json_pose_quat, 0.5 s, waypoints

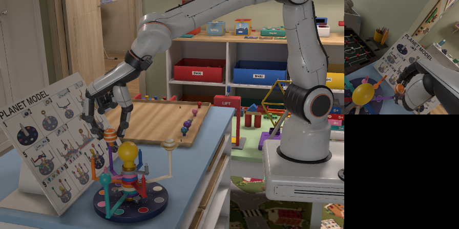R 614 274 167, -1 0 -100, 99 12 -1, 31, tips 21 39 176, 33 92 178, 8 91 178, -14 60 80, -31 60 72. Base. Camera 268 1311 590, 16 -93 -33, -99 -16 -2
{"arm": {"position": [0.614, 0.274, 0.167], "rotation": [0.004, -0.662, -0.749, 0.004], "gripper": 0.031, "thumb": [0.021, 0.039, 0.176], "index": [0.033, 0.092, 0.178], "middle": [0.008, 0.091, 0.178], "ring": [-0.014, 0.060, 0.080], "little": [-0.031, 0.060, 0.072]}, "base": [0.000, 0.000, 0.000]}

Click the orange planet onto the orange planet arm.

{"arm": {"position": [0.646, 0.345, 0.176], "rotation": [0.005, -0.706, -0.708, 0.001], "gripper": 0.016, "thumb": [0.023, 0.053, 0.173], "index": [0.032, 0.085, 0.176], "middle": [0.009, 0.084, 0.176], "ring": [-0.014, 0.060, 0.079]}}
